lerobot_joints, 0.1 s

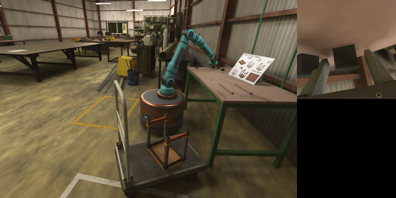R joints -24 18 109 69 28 -92, 776 431 744, 37 64 -67, -87 50 0, 60. Base. Camera -163 -1858 1214, -1 91 -40, 100 1 1
{"j1.pos": -24.4, "j2.pos": 18.0, "j3.pos": 108.9, "j4.pos": 68.5, "j5.pos": 27.9, "j6.pos": -91.9, "grip.pos": 55, "forward.pos": 0.0, "left.pos": 0.0, "turn_left.pos": 0.0}

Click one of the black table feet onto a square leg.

{"j1.pos": -24.5, "j2.pos": 18.5, "j3.pos": 108.8, "j4.pos": 69.3, "j5.pos": 27.6, "j6.pos": -92.6, "grip.pos": 55, "forward.pos": 0.0, "left.pos": 0.0, "turn_left.pos": 0.0}
